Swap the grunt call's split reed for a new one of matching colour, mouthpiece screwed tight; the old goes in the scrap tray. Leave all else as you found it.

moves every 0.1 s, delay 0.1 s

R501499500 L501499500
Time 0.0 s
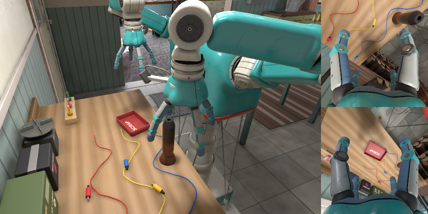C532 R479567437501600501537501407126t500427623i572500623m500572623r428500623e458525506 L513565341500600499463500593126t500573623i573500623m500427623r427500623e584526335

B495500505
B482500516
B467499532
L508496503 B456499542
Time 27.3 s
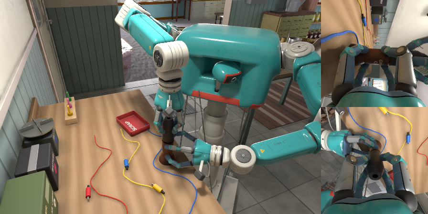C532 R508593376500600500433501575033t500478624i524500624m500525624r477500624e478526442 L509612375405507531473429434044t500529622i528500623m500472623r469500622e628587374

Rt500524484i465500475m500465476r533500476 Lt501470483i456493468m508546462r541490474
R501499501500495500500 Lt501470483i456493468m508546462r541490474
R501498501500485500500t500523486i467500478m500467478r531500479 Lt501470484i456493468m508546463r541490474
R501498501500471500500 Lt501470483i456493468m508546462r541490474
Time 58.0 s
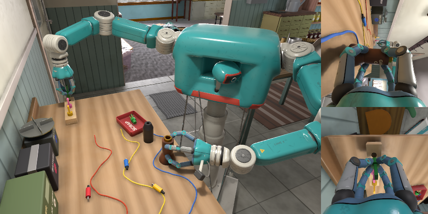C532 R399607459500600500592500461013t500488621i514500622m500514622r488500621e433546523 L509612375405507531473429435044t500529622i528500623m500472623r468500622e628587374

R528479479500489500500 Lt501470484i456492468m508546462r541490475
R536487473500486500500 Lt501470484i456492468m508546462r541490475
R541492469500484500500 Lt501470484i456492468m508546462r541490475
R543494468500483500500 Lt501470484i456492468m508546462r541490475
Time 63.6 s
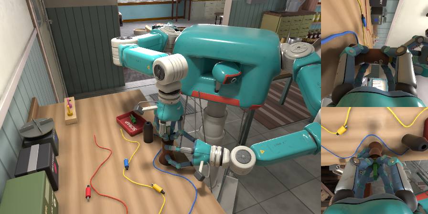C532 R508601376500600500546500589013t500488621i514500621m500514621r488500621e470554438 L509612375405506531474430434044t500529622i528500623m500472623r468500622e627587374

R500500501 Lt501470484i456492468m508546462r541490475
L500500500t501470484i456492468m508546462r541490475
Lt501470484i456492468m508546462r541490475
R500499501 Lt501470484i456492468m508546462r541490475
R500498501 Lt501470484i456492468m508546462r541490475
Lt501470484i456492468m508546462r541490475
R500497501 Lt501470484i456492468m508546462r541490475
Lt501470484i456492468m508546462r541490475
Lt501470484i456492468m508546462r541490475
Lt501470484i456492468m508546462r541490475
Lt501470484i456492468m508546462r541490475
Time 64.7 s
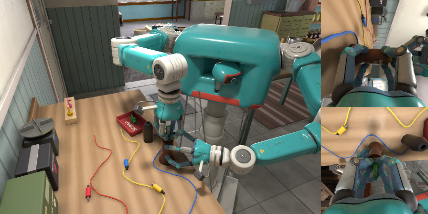C532 R508601376500600499546501589013t500488621i514500621m500514621r488500621e470554438 L509612375405507531473429434044t500529622i528500623m500472623r468500622e627587374

R501498501 Lt501470484i456492468m508546462r541490475
R501500501 Lt501470484i456492468m508546462r541490475
R501502501 Lt501470484i456492468m508546462r541490475
R500504501 Lt501470484i456492468m508546462r541490475
R500505501 Lt501470484i456492468m508546462r541490475
Lt501470484i456492468m508546462r541490475
R500504501t500519488i471500480m500471480r527500480 Lt501470484i456492468m508546462r541490475
R500503501t500503499i494500498m500494498r506500498 Lt501470484i456492468m508546462r541490475
R500502501t500499500i501500500m500501500r499500500 Lt501470484i456492468m508546462r541490475
R500502501t500498500i502500500m500502500r498500500 Lt501470484i456492468m508546462r541490475
R500499501t500497499i502500499m500503499r498500499 Lt501470484i456492468m508546462r541490475
R500491501t500494500i506500500m500506500r493500500 Lt501470484i456492468m508546462r541490475
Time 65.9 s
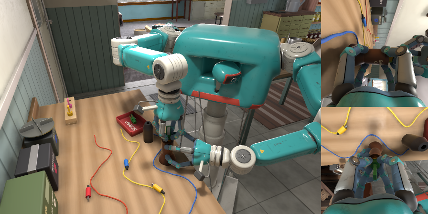C532 R508601376500600499546501589018t500485622i517500622m500517622r485500622e470554438 L509612375405506531474430434044t500529622i528500623m500472623r468500622e627587374

R500481501t500489501i510500501m500510501r488500501 Lt501470484i456492468m508546462r541490475
R501471501t500491501m500508501 Lt501470484i456492468m508546462r541490475
R499468503t500493501i507500501m500507501r492500501 Lt501470484i456492468m508546462r541490475
R497470507500497500500t500488501i512500501m500512501r488500501 Lt501470484i456492468m508546462r541490475
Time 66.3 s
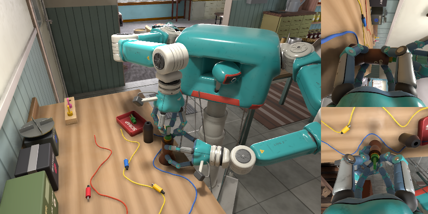C532 R508592376500600499546501589037t500475622i525500623m500525622r475500623e471551438 L509612375405506531474430434044t500529622i528500623m500472623r468500622e627587374

R492478514500492500500 Lt501470484i456492468m508546462r541490475
R486493522501487500500r492500500 Lt501470484i456492468m508546462r541490475
R480508529501482500500i504500500m500504500e468504522 Lt501470484i456492468m508546462r541490475
R477517534500479500500m500502500r498500500 Lt501470484i456492468m508546462r541490475
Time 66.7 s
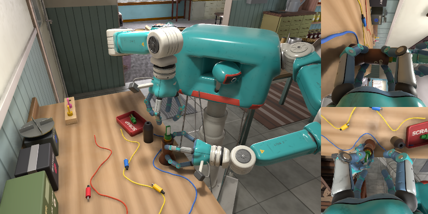C532 R503586383500600500533500594057t500464623i535500623m500535623r465500623e466547442 L509612375405506531474430434044t500529622i528500623m500472623r468500622e627587374

R477519536500478501500 Lt501470484i456492468m508546462r541490475
R478519534500479501500 Lt501470484i456492468m508546462r541490475
R482518527500483500500 Lt501470484i456492468m508546462r541490475
R489516516500490500500 Lt501470484i456492468m508546462r541490475
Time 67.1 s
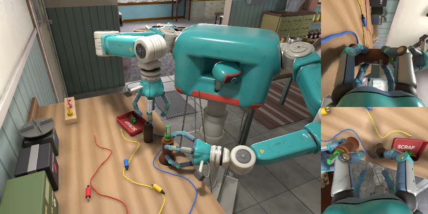C532 R493595397500600499503501600059t500464623i536500623m500536623r464500623e451551453 L509612375405506531474430434044t500529622i528500623m500472623r468500622e627587374

R496512507501496500500 Lt501470484i456492468m508546462r541490475
Lt501470484i456492468m508546462r541490475
R500501501 Lt501470484i456492468m508546462r541490475
Lt501470484i456492468m508546462r541490475
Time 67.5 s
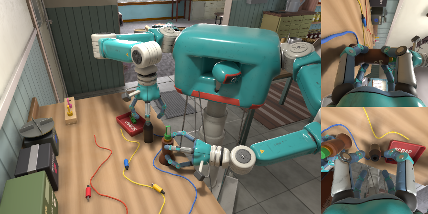C532 R491599400500600500496500600059t500464623i536500623m500536623r464500623e447555457 L509612375405506531474430434044t500529622i528500623m500472623r468500622e627587374

Lt501470484i456492468m508546462r541490475
R500501501t500502499i497500499m500497499r503500499 Lt501470484i456492468m508546462r541490475
R500507501t500507498i490500498m500490498r509500498 Lt501470484i456492468m508546462r541490475
R500514501t500503499i496500499m500497499r503500499 Lt501470484i456492468m508546462r541490475
R500520501t500499501i501500501m500501501r499500501 Lt501470484i456492468m508546462r541490475
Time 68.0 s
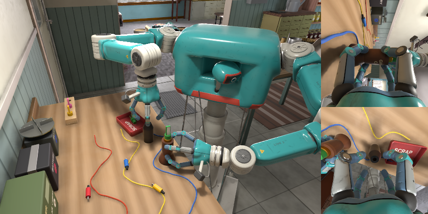C532 R491602400500600500497500600050t500468622i531500622m500531622r468500622e447556458 L509612375405506531474430434044t500529622i528500623m500472623r468500622e627587374

R500523501t500497501i504500501m500504501 Lt501470484i456492468m508546462r541490475
R500522501 Lt501470484i456492468m508546462r541490475
R500519501 Lt501470484i456492468m508546462r541490475
R500514500499500500500 Lt501470484i456492468m508546462r541490475
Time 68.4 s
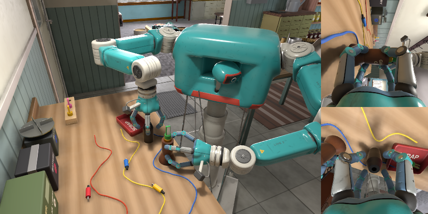C532 R491611401500600500497500600055t500465623i534500623m500534623r466500623e447561458 L509612375405506531474430434044t500529622i528500623m500472623r468500622e627587374

R500508501 Lt501470484i456492468m508546462r541490475
R501503501 Lt501470484i456492468m508546462r541490475
Lt501470484i456492468m508546462r541490475
Lt501470484i456492468m508546462r541490475
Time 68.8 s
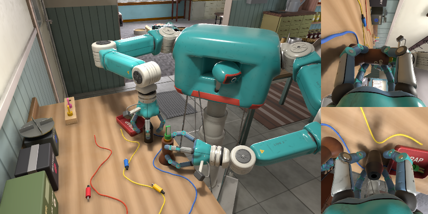C532 R491615401500600500497500600056t500465623i534500623m500534623r466500623e446563458 L509612375405506531474430434044t500529622i528500623m500472623r468500622e627587374

Rt500506500i493500500m500493500r507500500 Lt501470484i456492468m508546462r541490475
Rt500512500i488500500m500488500r512500500 Lt501470484i456492468m508546462r541490475
Rt500512500i488500500m500488500r513500500 Lt501470484i456492468m508546462r541490475
Rt500512500i488500500m500488500r513500500 Lt501470484i456492468m508546462r541490475
Rt500507497i490500496m500490496r511500496 Lt501470484i456492468m508546462r541490475
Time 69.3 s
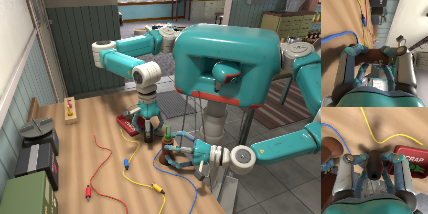C532 R491615401500600500497500600037t500475623i525500623m500526623r475500624e446563458 L509612375405506531474430434044t500529622i528500623m500472623r468500622e627587374

Rt500518490i473500484m500473485r527500484 Lt501470484i456492468m508546462r541490475
Rt500529479i459500467m500460467r540500466 Lt501470484i456492468m508546462r541490475
Rt500533476i456500462m500457462r543500461 Lt501470484i456492468m508546462r541490475
Rt500532477 Lt501470484i456492468m508546462r541490475
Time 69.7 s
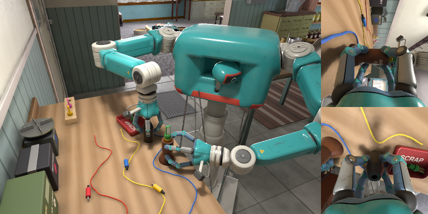C532 R491615401500600500497500600030t500479622i522500622m500522622r479500623e446563458 L509612375405506531474430434044t500529622i528500623m500472623r468500622e627587374

Ri457500463m500458464r542500464 Lt501470484i456492468m508546462r541490475
Rt500531478 Lt501470484i456492468m508546462r541490475
Lt501470484i456492468m508546462r541490475
Lt501470484i456492468m508546462r541490475
R500495501 Lt501470484i456492468m508546462r541490475
R500487501 Lt501470484i456492468m508546462r541490475
R500478500 Lt501470484i456492468m508546462r541490475
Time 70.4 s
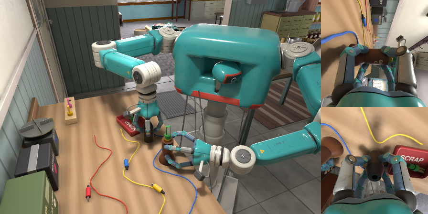C532 R491615401500600500497500600029t500479622i522500622m500522622r479500622e446563458 L509612375405506531474430434044t500529622i528500623m500472623r468500622e627587374

R501468500 Lt501470484i456492468m508546462r541490475
R502462498500499500500e503479496 Lt501470484i456492468m508546462r541490475
R505459494500498500500e508477493 Lt501470484i456492468m508546462r541490475e500500500
R510459488500496500500e513478488 Lt501470484i456492468m508546462r541490475
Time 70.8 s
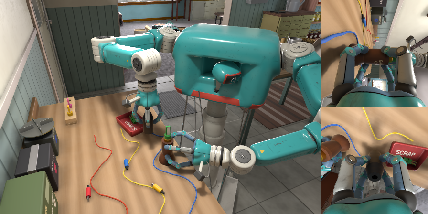C532 R492603400500600500496500600029t500479622i522500622m500522622r479500622e447557457 L509612375405506531474430434044t500529622i528500623m500472623r468500622e627587374

R516461480500494500500 Lt501470484i456492468m508546462r541490475
R520464473500492500500 Lt501470484i456492468m508546462r541490475
R523468467500490500500 Lt501470484i456492468m508546462r541490475
R524472467500490501500 Lt501470484i456492468m508546462r541490475
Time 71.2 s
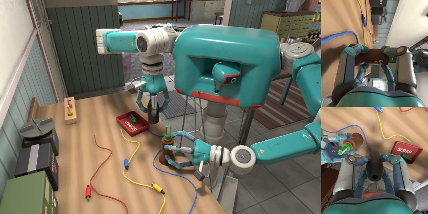C532 R497587392500600500488500599029t500479622i522500622m500522622r479500622e456548450 L509612375405506531474430434044t500529622i528500623m500472623r468500622e627587374

R522477470500491501500 Lt501470484i456492468m508546462r541490475
R517485477500493500500 Lt501470484i456492468m508546462r541490475
R511500485500495500500 Lt501470484i456492468m508546462r541490475
R505511492 Lt501470484i456492468m508546462r541490475
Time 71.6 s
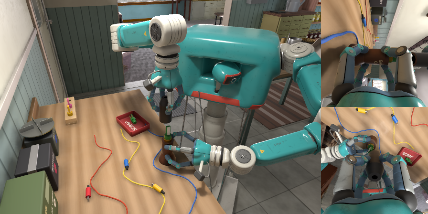C532 R507578379500600500475500597029t500479622i522500622m500522622r479500622e471543440 L509612375405506531474430434044t500529622i528500623m500472623r468500622e627587374

R502517497 Lt501470484i456492468m508546462r541490475
R500518500 Lt501470484i456492468m508546462r541490475
R500516501 Lt501470484i456492468m508546462r541490475
R500512501 Lt501470484i456492468m508546462r541490475
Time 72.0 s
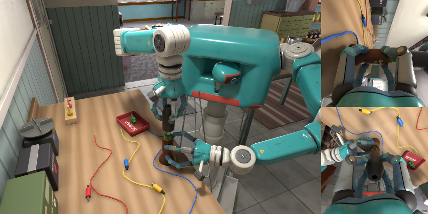C532 R508584377500600500473499596029t500479622i522500622m500522622r479500622e473546438 L509612375405506531474430434044t500529622i528500623m500472623r468500622e627587374

Lt501470484i456492468m508546462r541490475
Lt501470484i456492468m508546462r541490475
Lt501470484i456492468m508546462r541490475
Lt501470484i456492468m508546462r541490475
R501499501500498500500 Lt501470484i456492468m508546462r541490475
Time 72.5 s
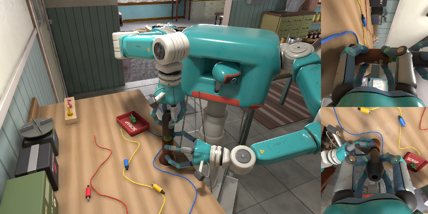C532 R508588377500600500473500596029t500479622i522500622m500522622r479500622e472548438 L509612375405506531474430434044t500529622i528500623m500472623r468500622e627587374

R501501501500496500500 Lt501470484i456492468m508546462r541490475
R501502501500494500500 Lt501470484i456492468m508546462r541490475
R500503501499493500500 Lt501470484i456492468m508546462r541490475
R500504501499493500500e498500500 Lt501470484i456492468m508546462r541490475
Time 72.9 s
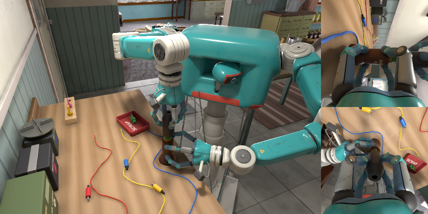C532 R508589377500600500468500595029t500479622i522500622m500522622r479500622e472549438 L509612375405506531474430434044t500529622i528500623m500472623r468500622e627587374

R500505500 Lt501470484i456492468m508546462r541490475
R501505500 Lt501470484i456492468m508546462r541490475
R501506501 Lt501470484i456492468m508546462r541490475
R500504501 Lt501470484i456492468m508546462r541490475
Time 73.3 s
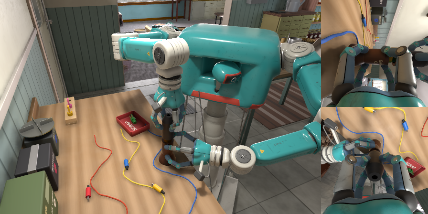C532 R508591377500600500462500592029t500479622i522500622m500522622r479500622e471550438 L509612375405506531474430434044t500529622i528500623m500472623r468500622e627587374

Lt501471484i456492467m508546462r541490474
Lt501471484i456492467m508546462r541490474
Lt501471484i456492467m508546462r541490474
Lt501471485i456492468m508546462r541490475
R501500501500503499500 Lt501471485i456492468m508546462r541490475
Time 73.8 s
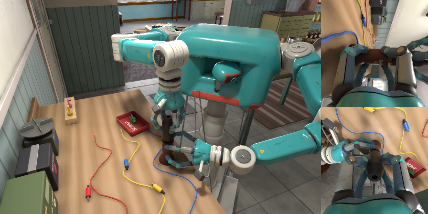C532 R508592377500600499462501592029t500479622i522500622m500522622r479500622e471550438 L509612375405506531474430434043t500529622i527500623m500472623r468500622e627587374

R501500501500512499500 Lt501471485i456492468m508546462r541490475
R501501501501525500500 Lt501471485i456492468m508546462r541490475
R501501501501541500500 Lt501471484i456492467m508546462r541490474
R500501501500552499500e500499499 Lt501471485i456492468m508546462r541490475
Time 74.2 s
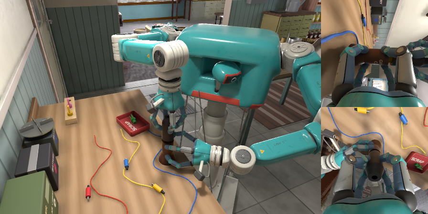C532 R508592376500600500487500599029t500479622i522500622m500522622r479500622e471551438 L509612375405506531474430434043t500529622i527500623m500472623r468500622e627587374

R500501501500556499500 Lt501471485i456492468m508546462r541490475
R500501500500557499500 Lt501471485i456492468m508546462r541490475
R500501500500558499500e500498500 Lt501471484i456492467m508546462r541490474
R500501501500558499500 Lt501471485i456492468m508546462r541490475
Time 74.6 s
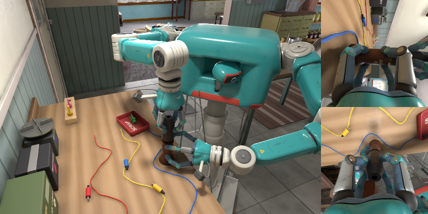C532 R508593376500600499563500578029t500479622i522500622m500522622r479500622e471550438 L509612375405506531474430434043t500529622i528500623m500472623r468500622e627587374

R500501501500557499500 Lt501471485i456492468m508546462r541490475
R500501501501557499500 Lt501471485i456492468m508546462r541490475
R499501501501557499500e500499500 Lt501471485i456492468m508546462r541490475
R500501501500558499500 Lt501471485i456492468m508546462r541490475
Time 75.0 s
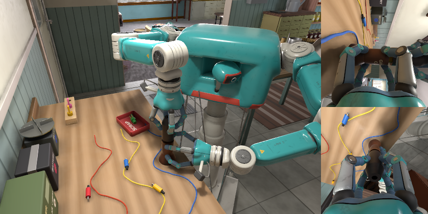C532 R508593376500600500600500506029t500479622i522500622m500522622r479500622e471550438 L509612375405506531474430434043t500529622i527500623m500472623r468500622e627587374

R500501501500558499500 Lt501471485i456492468m508546462r541490475
R500501501500557499500e499498501 Lt501471485i456492468m508546462r541490475
R500501501500557499500 Lt501471485i456492468m508546462r541490475
R500501501500557499500 Lt501471485i456492468m508546462r541490475
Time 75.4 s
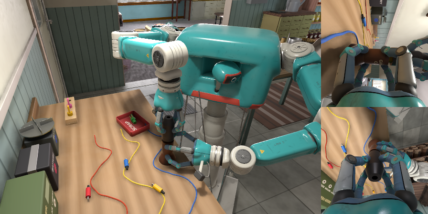C532 R508593377500600500572500430029t500479622i522500622m500522622r479500622e471548439 L509612375405506531474430434043t500529622i527500623m500472623r468500622e627587374

R499501501500558499500 Lt501471485i456492468m508546462r541490475
R500501501500558499500e499497501 Lt501471485i456492468m508546462r541490475
R500501501500557499500 Lt501471485i456492468m508546462r541490475
R500501502500557499500m501458463 Lt501471485i456492468m508546462r541490475
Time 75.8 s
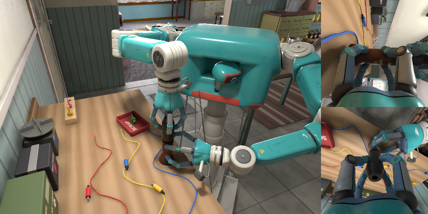C532 R508593377500600500496500400029t500479622i522500622m500522622r479500622e470547439 L509612375405506531474430434043t500529622i527500623m500472623r468500622e627587374

R500501501500558500500 Lt501471485i456492468m508546462r541490475
R500501501500558500500e500496501 Lt501471485i456492468m508546462r541490475
R501501501500557499500 Lt501471485i456492468m508546462r541490475
R500501501500557499500 Lt501471485i456492468m508546462r541490475
